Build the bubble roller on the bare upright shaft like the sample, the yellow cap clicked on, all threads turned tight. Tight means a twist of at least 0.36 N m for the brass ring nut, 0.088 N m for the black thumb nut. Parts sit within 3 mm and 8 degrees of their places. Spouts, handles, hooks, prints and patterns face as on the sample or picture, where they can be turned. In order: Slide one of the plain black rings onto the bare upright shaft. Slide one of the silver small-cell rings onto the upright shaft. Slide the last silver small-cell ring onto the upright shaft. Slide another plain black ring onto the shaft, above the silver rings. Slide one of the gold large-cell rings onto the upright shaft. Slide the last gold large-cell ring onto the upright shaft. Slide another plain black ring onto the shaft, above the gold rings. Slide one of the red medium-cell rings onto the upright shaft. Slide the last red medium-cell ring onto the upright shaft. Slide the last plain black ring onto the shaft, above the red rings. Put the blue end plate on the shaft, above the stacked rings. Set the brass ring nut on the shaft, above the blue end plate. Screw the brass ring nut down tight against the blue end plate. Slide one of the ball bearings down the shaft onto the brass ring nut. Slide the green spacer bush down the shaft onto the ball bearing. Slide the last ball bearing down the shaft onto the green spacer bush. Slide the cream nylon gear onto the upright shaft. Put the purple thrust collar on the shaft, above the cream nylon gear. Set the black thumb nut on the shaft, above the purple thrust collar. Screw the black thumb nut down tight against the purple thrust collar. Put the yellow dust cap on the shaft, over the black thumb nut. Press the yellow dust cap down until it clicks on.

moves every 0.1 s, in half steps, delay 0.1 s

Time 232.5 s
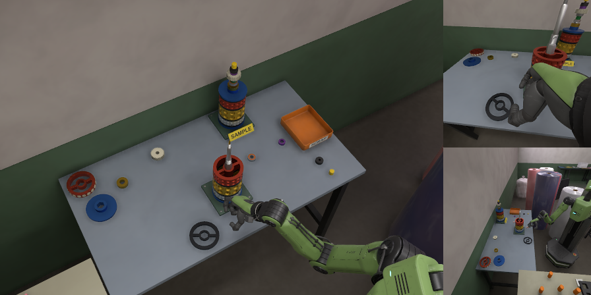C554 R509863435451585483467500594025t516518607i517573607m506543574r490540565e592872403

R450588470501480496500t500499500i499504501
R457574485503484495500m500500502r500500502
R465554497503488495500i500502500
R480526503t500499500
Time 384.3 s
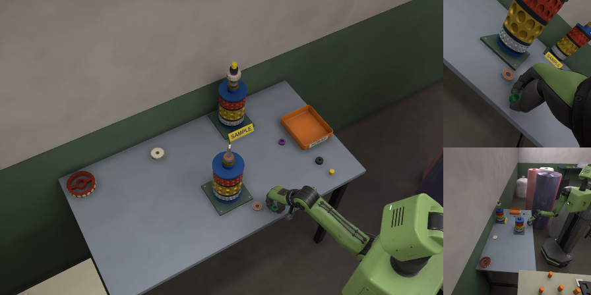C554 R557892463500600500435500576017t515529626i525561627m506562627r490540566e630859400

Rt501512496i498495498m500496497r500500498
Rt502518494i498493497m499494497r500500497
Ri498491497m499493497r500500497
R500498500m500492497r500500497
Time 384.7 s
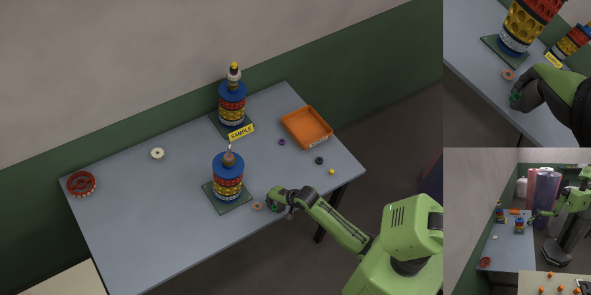C554 R558892463500600500435500576016t515531624i524561626m506563626r490540564e630859400

R500486500r500500497
R500468500r500500497
R500444500500502500500
R497424503r500501497
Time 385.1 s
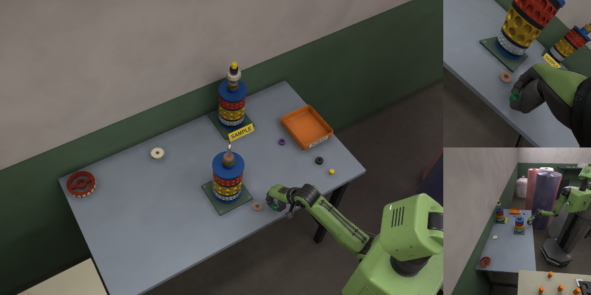C554 R558887463500600500435500576016t515531624i524561626m507563626r490540560e630859400

R489412510499502498500
R479406518
R470406525t501516495r500501498
R465408529502498499500
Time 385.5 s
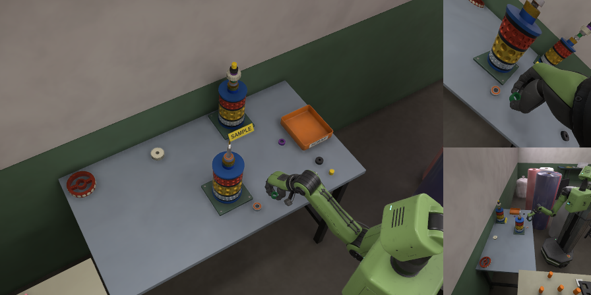C554 R554868465500600500436500577016t515531624i524561626m507563626r490541557e622857408

R462410532
R460410532500498500500
R460410532
R460410532500498500500
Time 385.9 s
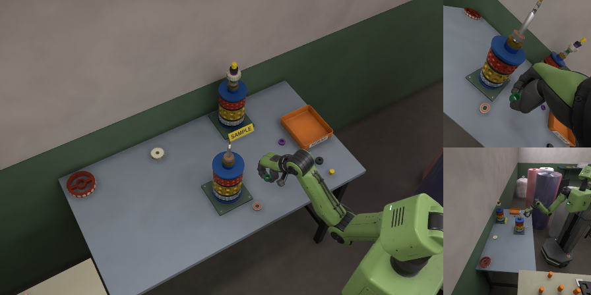C554 R546848472501600501435500576016t515531624i524561626m507563626r490542556e607850420

R461410534
R463410534502496499500
R465410533
R464410531502496499500
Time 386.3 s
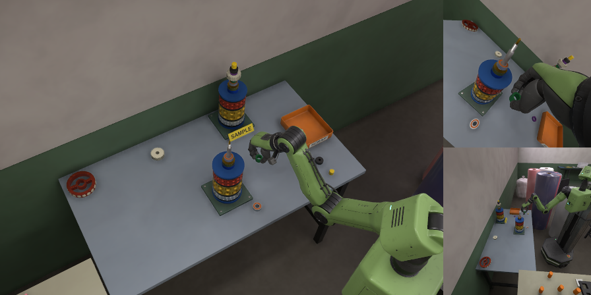C554 R538828480501600501433500575016t515531624i524561626m507563626r490542556e593836432

R460410530503494501500
R453414524501494502500
R441424513499490503500
R431438502499486503500
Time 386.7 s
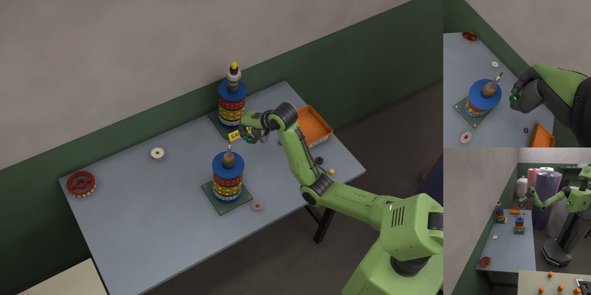C554 R528809486501600502430499572016t515531624i524561626m507563626r490542556e582819440

R437468494499486503500
R450494489498490501500
R470504491498494501500
R485502494
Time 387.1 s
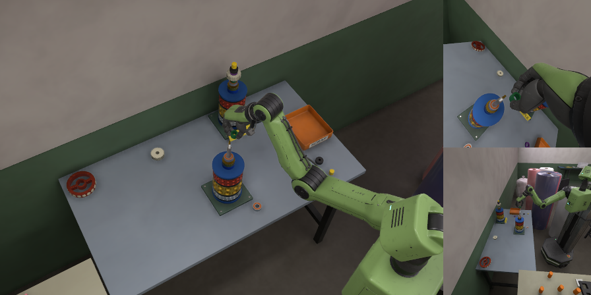C554 R516803484500600500424500565016t515531624i524561626m507563626r490542556e573808439

hold
hold
hold
R490508491501496502500
R486516484501494502500
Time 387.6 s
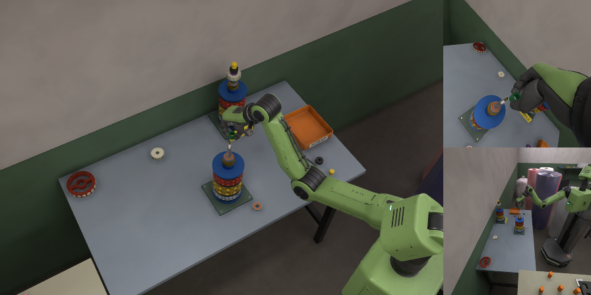C554 R515803484500600500424500565016t515531624i524561626m507563626r490542556e573808438

R489528487500496500500
R496536495
R500538500
R500534500
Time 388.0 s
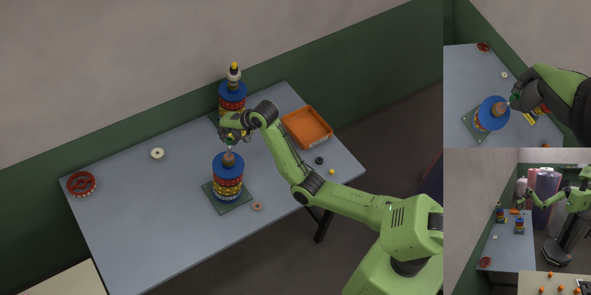C554 R512809482499600500422499563016t515531624i524561626m507563626r490542556e573812436

R500528500
R499524498
R500520500
R500522500
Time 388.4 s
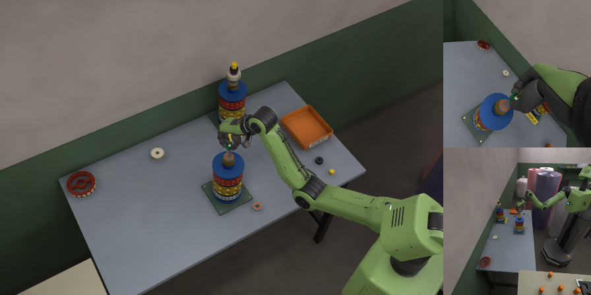C554 R512816482499600500422499563016t515531624i524561626m507563626r490542556e574816434

R500530500501500502500
R499534498
R500536500
R500534500
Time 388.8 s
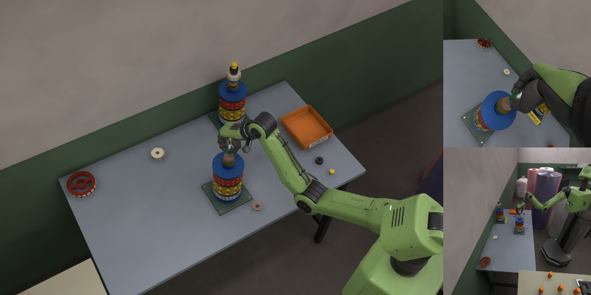C554 R513822482499600500422499563016t515531624i524561626m507563626r490542556e576821433

R500532500
R500522500
R500512500
hold
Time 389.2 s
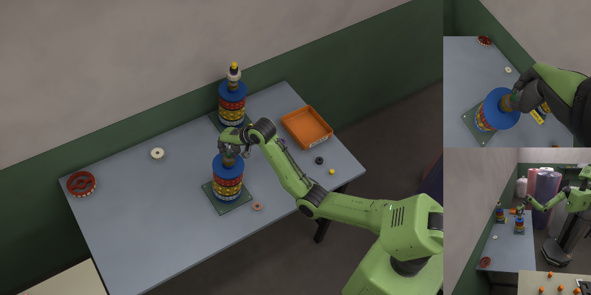C554 R513828482498600500422499563016t515531624i524561626m507563626r490542556e578824431

R500502500
hold
Rt500512497i499494498m499494498r500501500
Rt500504499i500498499m500498499r500501500
Rt500499500i500501500m500501500r500499500
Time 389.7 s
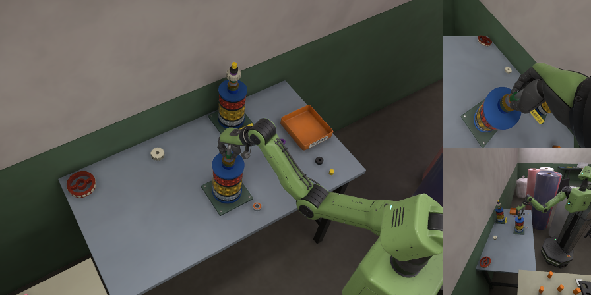C554 R513829482498600500422498563016t514531624i524561626m506563626r490543556e578824431

Rt500498500i500502500m500502500r500499500
Rt500497500i500503500m500503500
Rt500496500i500504500m500504500
Rt501493500i499509500m500507500r500499504
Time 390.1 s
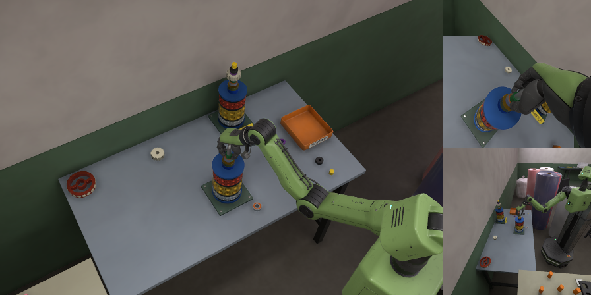C554 R513829482499600500422499563022t514528625i524564626m506566626r490542556e578824431

Rr500498506
Rr500499507
Rt500499500r500500506
Rr500500504
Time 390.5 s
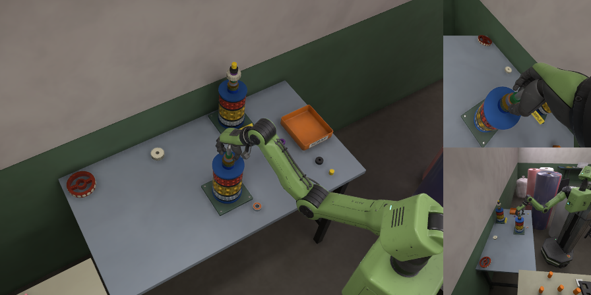C554 R513829482499600500422499563035t515522624i523572626m506572626r490540563e578824431

hold
hold
R500484500
R500468500
R502458499
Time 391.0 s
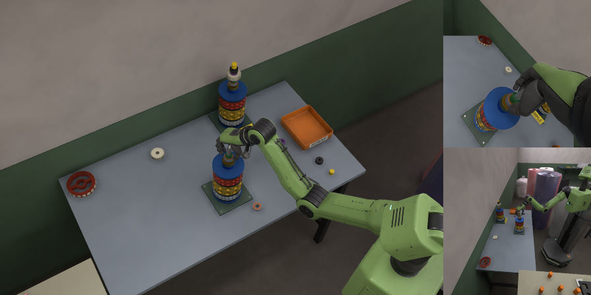C554 R513828482498600500422499563036t515521625i523572626m506572626r490540566e578824431

R502454499
R502446499
R502442499500502500500
R502434499
